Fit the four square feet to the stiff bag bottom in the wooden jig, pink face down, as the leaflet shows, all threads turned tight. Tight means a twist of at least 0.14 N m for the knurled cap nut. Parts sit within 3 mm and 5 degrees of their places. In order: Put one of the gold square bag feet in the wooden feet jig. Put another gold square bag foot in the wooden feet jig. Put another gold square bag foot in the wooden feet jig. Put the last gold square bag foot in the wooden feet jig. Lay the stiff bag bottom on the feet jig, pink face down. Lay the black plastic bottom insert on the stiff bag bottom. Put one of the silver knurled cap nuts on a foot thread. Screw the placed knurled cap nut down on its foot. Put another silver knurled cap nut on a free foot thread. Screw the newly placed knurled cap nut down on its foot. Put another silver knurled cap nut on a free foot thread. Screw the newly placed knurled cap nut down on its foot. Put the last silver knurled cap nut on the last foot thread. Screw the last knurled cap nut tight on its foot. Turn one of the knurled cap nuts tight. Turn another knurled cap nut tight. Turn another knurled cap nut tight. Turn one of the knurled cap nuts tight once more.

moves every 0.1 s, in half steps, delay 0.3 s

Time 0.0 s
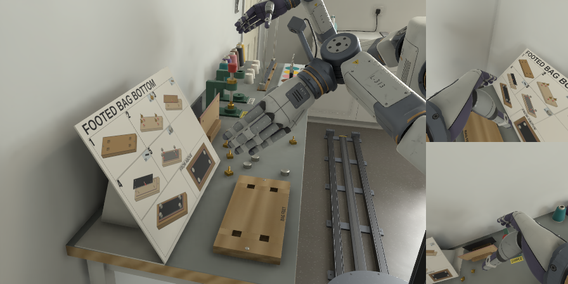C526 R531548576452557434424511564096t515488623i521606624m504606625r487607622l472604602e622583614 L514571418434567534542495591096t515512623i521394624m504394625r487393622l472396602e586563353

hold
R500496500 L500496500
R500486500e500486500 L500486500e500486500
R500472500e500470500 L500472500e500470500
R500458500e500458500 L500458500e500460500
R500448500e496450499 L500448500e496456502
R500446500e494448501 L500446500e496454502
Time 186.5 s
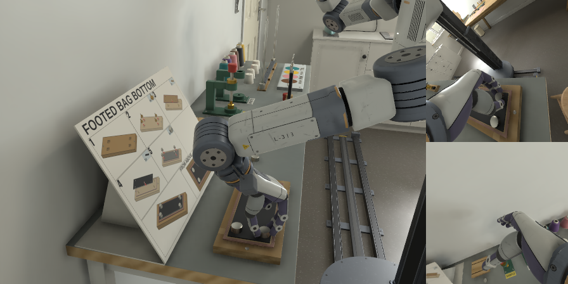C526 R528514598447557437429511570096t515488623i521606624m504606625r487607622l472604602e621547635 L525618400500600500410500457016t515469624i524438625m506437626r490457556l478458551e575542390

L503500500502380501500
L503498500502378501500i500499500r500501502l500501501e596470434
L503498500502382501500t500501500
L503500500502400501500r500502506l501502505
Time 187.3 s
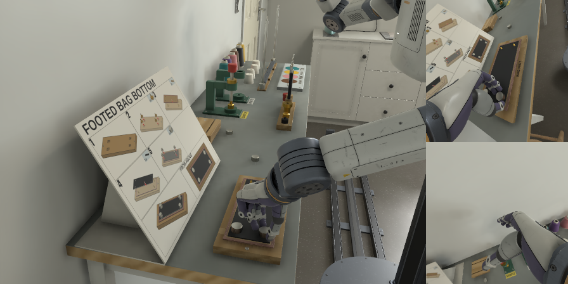C526 R528514598447557437429511570096t515488623i521606624m504606625r487607622l472604602e621547635 L526618399500600500551500414023t515472624i524434625m506434625r490458558l478459553e607535366

L502500501502452501500r500500502l500500502
L500500500500454500500r500500502
L500502503500454500500r500500502l500500501
L499500502500450500500r500500502l500500502
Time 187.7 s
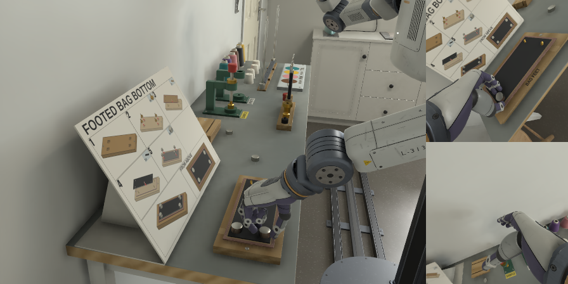C526 R528514598447557437429511570096t515488623i521606624m504606625r487607622l472604602e621547635 L526618400500600500584500446024t515473624i524434625m506434626r490459562l479462557e613530364

L500500500500446500500
L498500499500444500500e490502503
L497500500500442500500r500501501
L496498502500434500500
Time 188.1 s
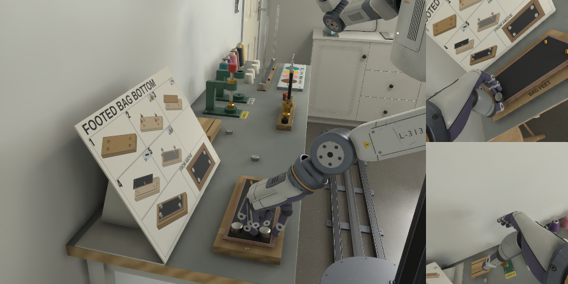C526 R527514598447557437429511570096t515488623i521606624m504606625r487607622l472604602e621547635 L526619400500600500597500476024t515473624i524434625m506434626r490459565l478462559e615530363

L499500502500412500500
L498500499500390500500
L497500500499382502500
L497502500500380500500e419540548
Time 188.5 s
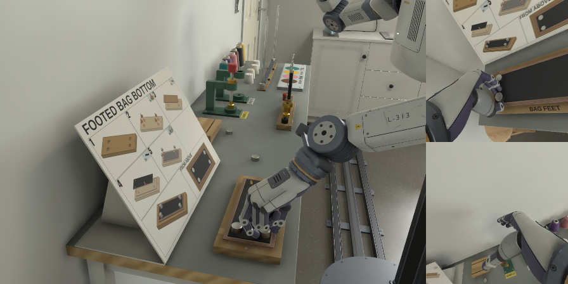C526 R528514598447557437429511570096t515488623i521606624m504606625r487607622l472604602e621547635 L526618400500600500598500518024t515473624i524434625m506434625r490460566l478461560e612531364

L499502502498380499500
L500500500500380497500
L500502500500378497500e431536560
L500502500501392498500
